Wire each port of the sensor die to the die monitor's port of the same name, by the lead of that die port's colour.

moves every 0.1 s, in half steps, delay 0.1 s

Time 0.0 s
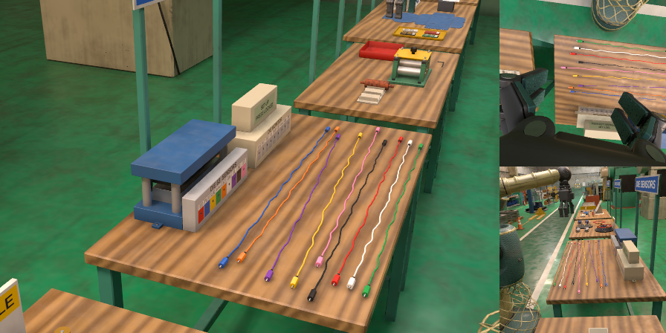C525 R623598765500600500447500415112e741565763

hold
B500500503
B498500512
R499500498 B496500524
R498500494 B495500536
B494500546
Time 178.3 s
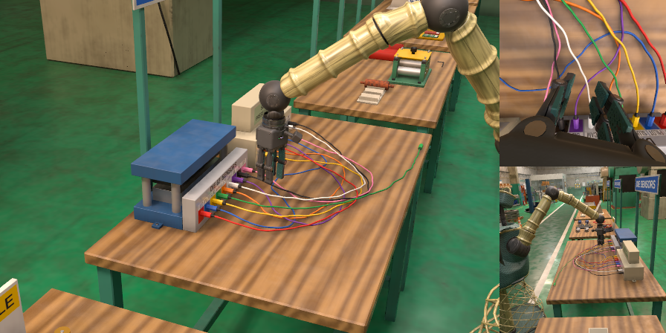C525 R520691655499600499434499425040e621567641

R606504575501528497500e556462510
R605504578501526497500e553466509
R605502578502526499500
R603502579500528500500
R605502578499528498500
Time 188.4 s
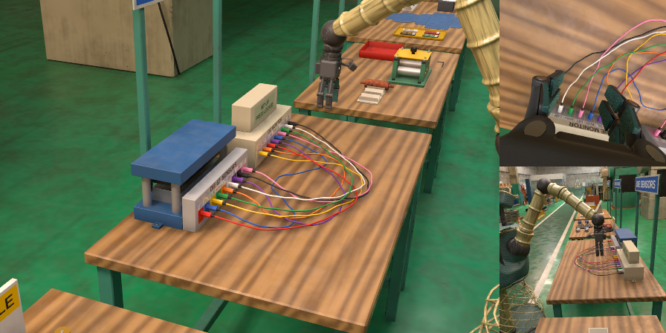C525 R570669756499600500465500406080e640553676

R521482489e496500458
R509494496
hold
hold
hold
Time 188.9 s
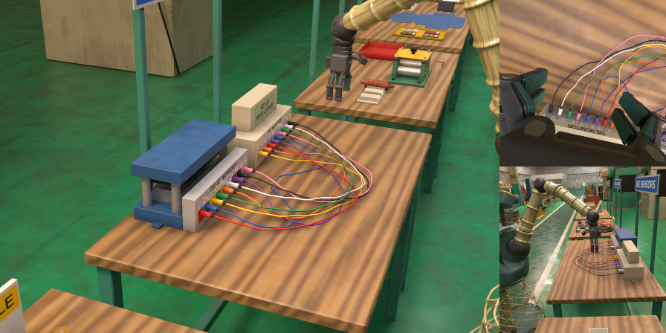C525 R576664754500600500465500406112e642552668

hold
hold
hold
hold
hold
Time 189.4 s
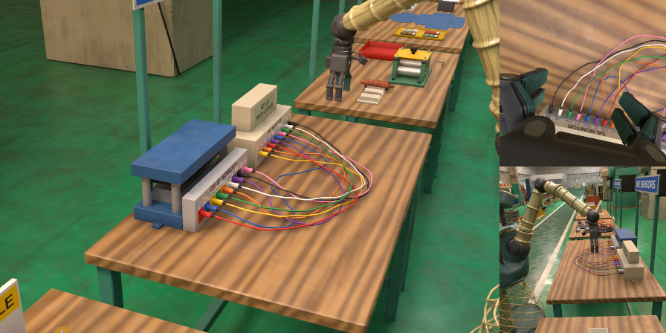C525 R576664754500600500465500406112e642552669

hold
hold
hold
hold
hold
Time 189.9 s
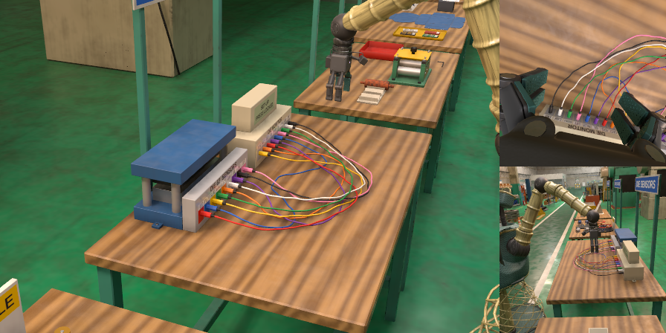C525 R576664754500600500465500406112e642552669

done
